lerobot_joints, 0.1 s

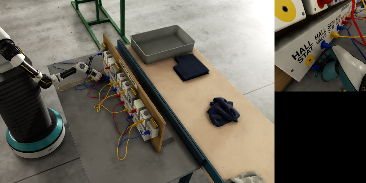R joints 20 18 75 -26 -55 114, 595 -466 25, 72 0 -70, 0 -100 0, 15, tips 15 26 125, 15 68 125, 7 44 75, -10 41 66, -21 39 59. Torso joints 369. Base. Camera -304 -1784 1506, 49 49 -72, 74 -67 4
{"j1.pos": 20.5, "j2.pos": 17.6, "j3.pos": 75.3, "j4.pos": -25.7, "j5.pos": -55.4, "j6.pos": 113.6, "grip.pos": 15, "thumb_x.pos": 14.7, "thumb_y.pos": 25.8, "thumb_z.pos": 124.8, "index_x.pos": 14.8, "index_y.pos": 67.8, "index_z.pos": 125.5, "middle_x.pos": 6.7, "middle_y.pos": 43.6, "middle_z.pos": 74.6, "ring_x.pos": -9.6, "ring_y.pos": 40.6, "ring_z.pos": 65.5, "little_x.pos": -21.4, "little_y.pos": 39.5, "little_z.pos": 59.3, "t1.pos": 369.4, "forward.pos": 0.0, "left.pos": 0.0, "turn_left.pos": 0.0}

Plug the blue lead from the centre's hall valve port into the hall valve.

{"j1.pos": 21.0, "j2.pos": 17.3, "j3.pos": 71.9, "j4.pos": -27.2, "j5.pos": -51.4, "j6.pos": 115.4, "grip.pos": 16, "thumb_x.pos": 14.7, "thumb_y.pos": 25.8, "thumb_z.pos": 124.8, "index_x.pos": 14.7, "index_y.pos": 68.0, "index_z.pos": 125.5, "middle_x.pos": 6.6, "middle_y.pos": 43.6, "middle_z.pos": 74.7, "ring_x.pos": -9.6, "ring_y.pos": 40.8, "ring_z.pos": 65.4, "little_x.pos": -21.2, "little_y.pos": 39.7, "little_z.pos": 59.1, "t1.pos": 369.4, "forward.pos": 0.0, "left.pos": 0.0, "turn_left.pos": 0.0}
